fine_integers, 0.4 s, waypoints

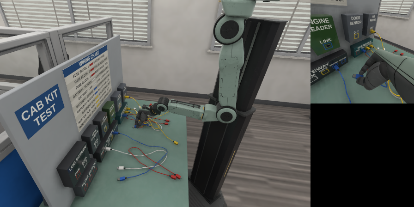R 347 -321 99, 50 -3 -86, -22 -97 -10, 2, tips 20 41 149, 22 69 150, 8 54 75, -14 52 67. Base. Camera 742 466 816, -47 -70 -53, -84 54 4
34742,-32146,9862,-29756,3711,-8090,154,2028,4078,14862,2215,6858,15032,799,5427,7530,-1351,5187,6708,0,0,0

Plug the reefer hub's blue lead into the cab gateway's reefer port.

36113,-33606,9210,-30140,10210,-9107,0,2622,7879,13162,2889,3151,13027,795,5464,7533,-1350,5183,6716,0,0,-1
